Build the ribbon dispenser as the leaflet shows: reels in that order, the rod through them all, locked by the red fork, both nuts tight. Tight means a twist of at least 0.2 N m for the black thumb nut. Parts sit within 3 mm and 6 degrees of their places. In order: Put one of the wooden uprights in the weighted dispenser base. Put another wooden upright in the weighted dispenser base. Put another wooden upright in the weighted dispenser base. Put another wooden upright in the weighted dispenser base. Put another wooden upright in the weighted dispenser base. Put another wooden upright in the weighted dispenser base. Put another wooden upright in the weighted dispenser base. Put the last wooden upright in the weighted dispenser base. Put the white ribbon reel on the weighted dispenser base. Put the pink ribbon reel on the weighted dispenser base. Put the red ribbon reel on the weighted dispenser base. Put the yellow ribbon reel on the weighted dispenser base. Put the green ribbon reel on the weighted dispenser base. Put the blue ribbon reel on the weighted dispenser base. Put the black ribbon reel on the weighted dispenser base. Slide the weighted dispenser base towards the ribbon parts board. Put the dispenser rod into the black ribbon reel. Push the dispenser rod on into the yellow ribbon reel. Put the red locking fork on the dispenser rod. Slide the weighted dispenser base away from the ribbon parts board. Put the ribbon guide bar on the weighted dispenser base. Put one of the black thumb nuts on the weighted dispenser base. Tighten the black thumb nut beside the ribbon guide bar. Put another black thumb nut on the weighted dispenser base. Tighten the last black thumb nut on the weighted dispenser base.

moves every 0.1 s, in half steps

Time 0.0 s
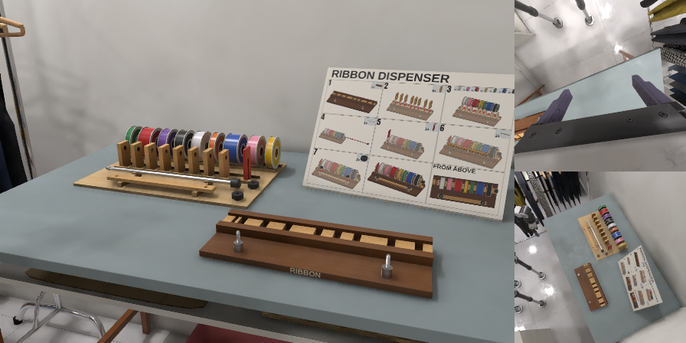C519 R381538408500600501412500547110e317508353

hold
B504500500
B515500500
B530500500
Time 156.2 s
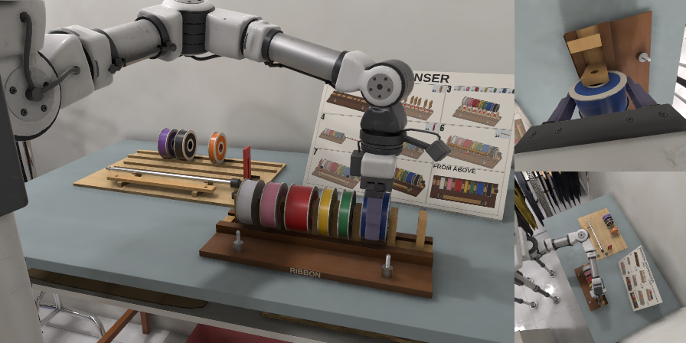C519 R550580414501600500466500406083e471501453

R500510500
hold
hold
R500500500500500500521
hold
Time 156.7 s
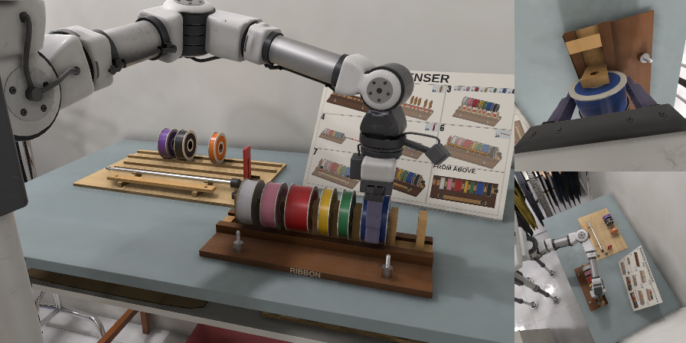C519 R550581414501600500466500406083e471502453

hold
hold
hold
hold
R500490500
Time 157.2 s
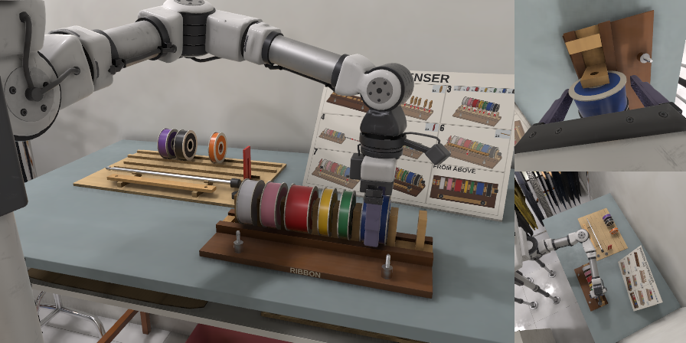C519 R550581414501600500466500406104e471502453

R500472500
R499446503
R497420506
R483416522
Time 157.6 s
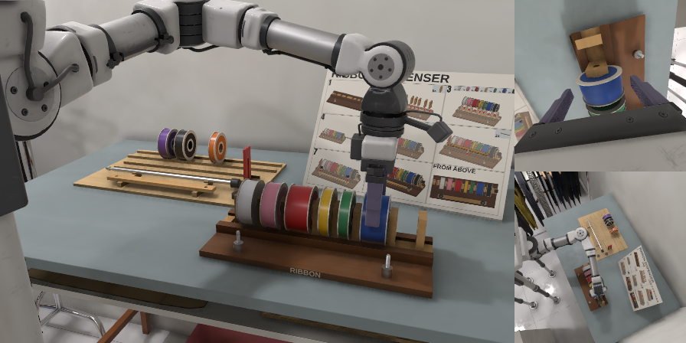C519 R550573415501600500466500406104e469496453

R461432548
R443458573
R436482584
R433496588
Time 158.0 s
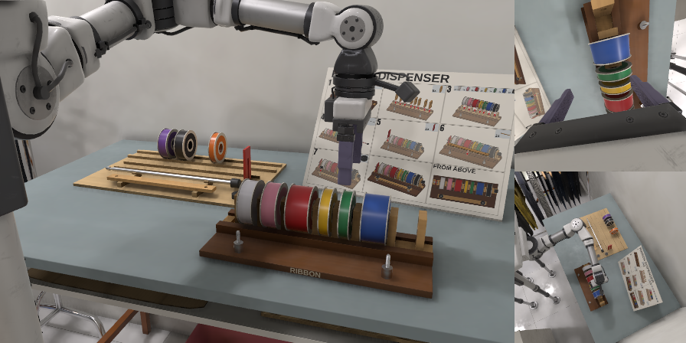C519 R539560429501600500466500406104e454491458

R433500588
R431500587
R431500587
R432500589
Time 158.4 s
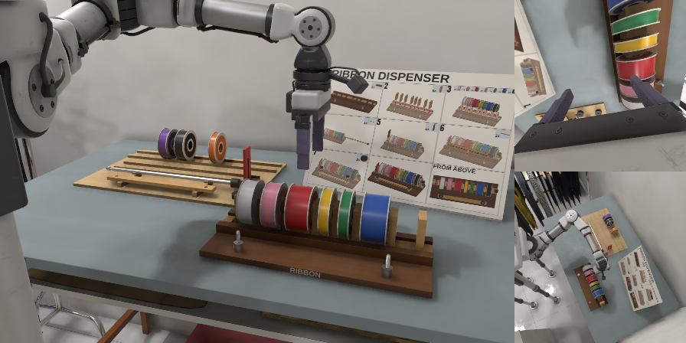C519 R524560447501600500466501406104e436491462

R432502589
R432502589500500500500
R432500589
R432500586
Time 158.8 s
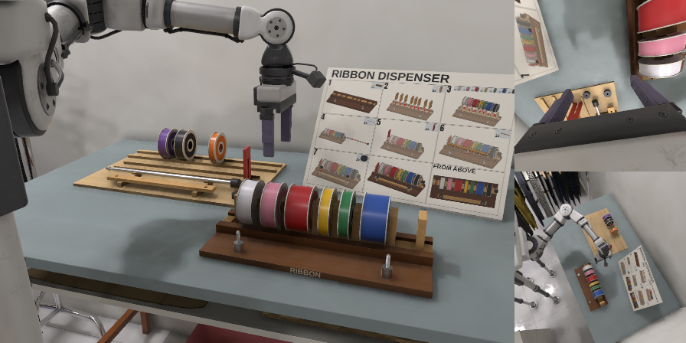C519 R509560466502600500466501406104e419493463

R432500586
R432500589
R432500589
R431502587
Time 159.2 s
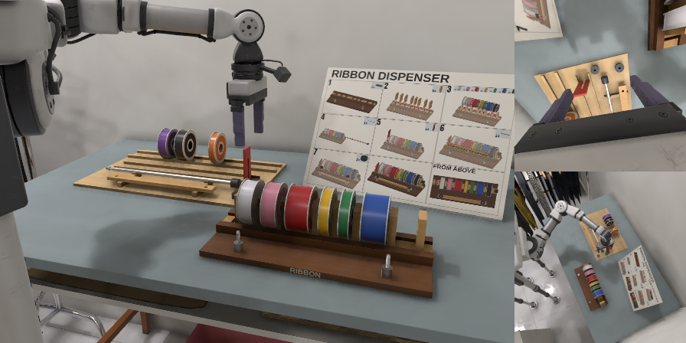C519 R494560485502600500466501406104e408495461

R432502586
R433502588
R432500589
R431500587
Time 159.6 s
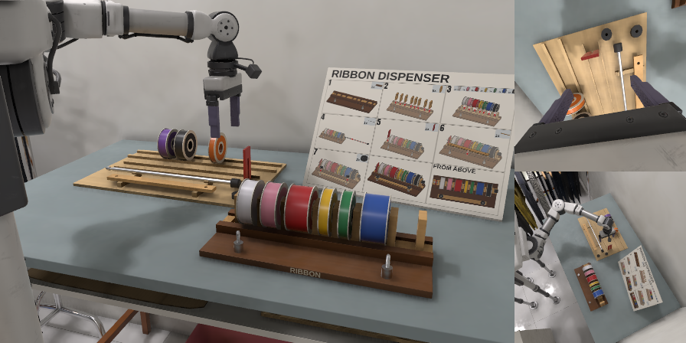C519 R482560502502600500466501406104e401497460

R432500586
R433500588
R432502589
R431502587
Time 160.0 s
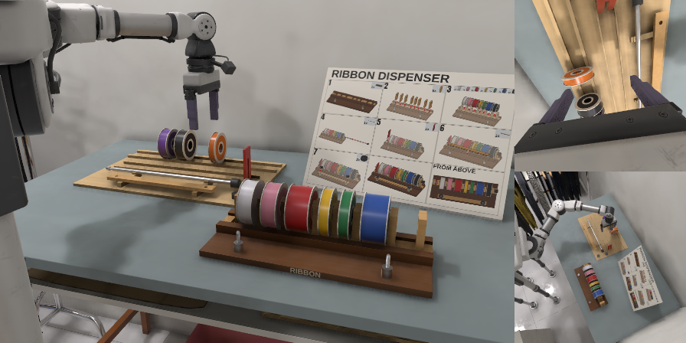C519 R465560523502600500466501406104e400500461

R433500588
R440508579
R450524564
R467532543
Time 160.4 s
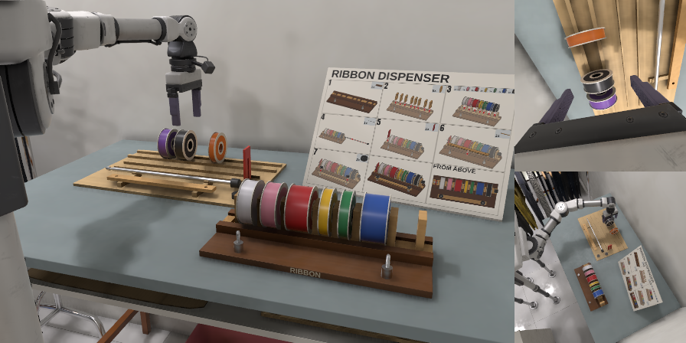C519 R452562540502600501466501406104e404505463

R486534520
R499528505
R502518499
R502508499500500500500
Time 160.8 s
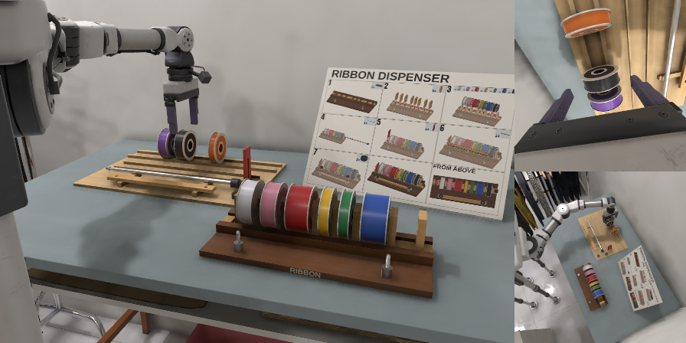C519 R450568542502600501466502406104e406508463

R500504500
hold
hold
hold
R500512500
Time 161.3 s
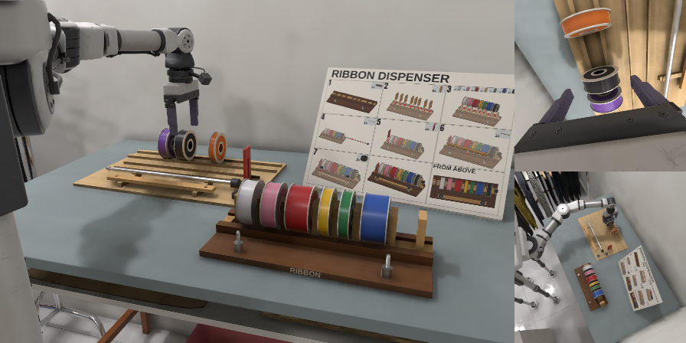C519 R450569542502600501466501406104e406508463

R500526500
R500538500
R500540500
R502544499
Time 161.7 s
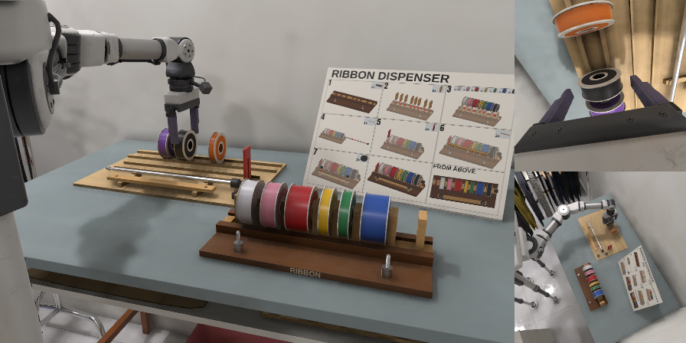C519 R450576542502600501466501406104e406512464

R500542500
R500538500
R500528500500500500474
R500516500
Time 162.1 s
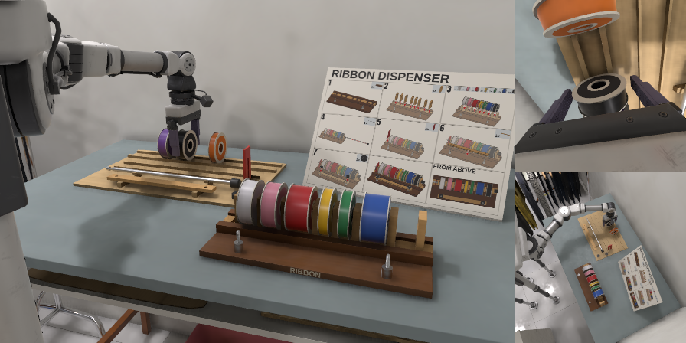C519 R450584542502600501466501406104e406516464

hold
hold
hold
hold
R500496500500500500494
